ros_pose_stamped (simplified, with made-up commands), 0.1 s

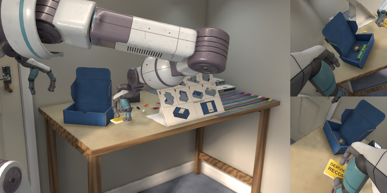R 498 -274 68, 0 -1 -100, 66 75 0, 28, tips 24 26 134, 24 94 139, 8 56 81. L 522 152 173, 0 0 -100, -86 51 0, 74, tips 21 -11 153, 30 -105 155, 6 -106 155. Base. Camera -807 -721 557, 93 24 -26, 25 -97 1
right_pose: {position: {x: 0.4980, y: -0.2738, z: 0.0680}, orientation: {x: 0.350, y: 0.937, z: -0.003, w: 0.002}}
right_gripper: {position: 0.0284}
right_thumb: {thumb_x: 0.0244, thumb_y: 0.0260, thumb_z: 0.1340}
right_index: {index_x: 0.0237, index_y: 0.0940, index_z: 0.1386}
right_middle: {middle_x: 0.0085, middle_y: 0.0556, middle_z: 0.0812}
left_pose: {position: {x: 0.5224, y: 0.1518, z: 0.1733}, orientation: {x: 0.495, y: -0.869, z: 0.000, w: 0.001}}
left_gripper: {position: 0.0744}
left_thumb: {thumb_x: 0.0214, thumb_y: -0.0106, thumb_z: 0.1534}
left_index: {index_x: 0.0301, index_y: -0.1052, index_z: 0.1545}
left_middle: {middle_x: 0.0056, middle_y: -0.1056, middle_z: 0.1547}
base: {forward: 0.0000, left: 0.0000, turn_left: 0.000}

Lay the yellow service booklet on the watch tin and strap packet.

right_pose: {position: {x: 0.5064, y: -0.2508, z: 0.1040}, orientation: {x: 0.326, y: 0.946, z: -0.002, w: 0.007}}
right_gripper: {position: 0.0131}
right_thumb: {thumb_x: 0.0244, thumb_y: 0.0360, thumb_z: 0.1320}
right_index: {index_x: 0.0257, index_y: 0.0840, index_z: 0.1356}
right_middle: {middle_x: 0.0085, middle_y: 0.0555, middle_z: 0.0795}
left_pose: {position: {x: 0.5220, y: 0.1521, z: 0.1725}, orientation: {x: 0.495, y: -0.869, z: -0.001, w: 0.002}}
left_thumb: {thumb_x: 0.0215, thumb_y: -0.0106, thumb_z: 0.1534}
left_index: {index_x: 0.0300, index_y: -0.1050, index_z: 0.1545}
left_middle: {middle_x: 0.0056, middle_y: -0.1059, middle_z: 0.1542}
base: {forward: -0.0001, left: 0.0000, turn_left: 0.000}
